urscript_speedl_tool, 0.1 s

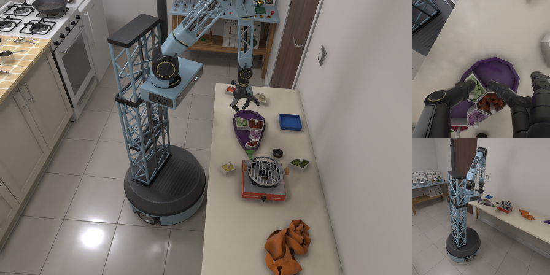R 268 1177 1376, 6 100 2, 85 -6 52, 25, tips 0 -25 175, 30 109 169, 0 23 178, -30 109 168. Base. Camera 1278, 3 72 69, 100 -5 0

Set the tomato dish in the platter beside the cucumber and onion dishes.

speedl(in_tool([0.236, 0.112, 0.004, 0.00, 0.00, 0.00]), a=5)
rq_move(210)
set_thumb([0.000, 0.000, 0.000])
set_index([0.000, 0.040, -0.023])
set_middle([0.000, 0.000, 0.000])
set_ring([0.000, 0.011, -0.006])
set_base([0.000, 0.000, 0.00])
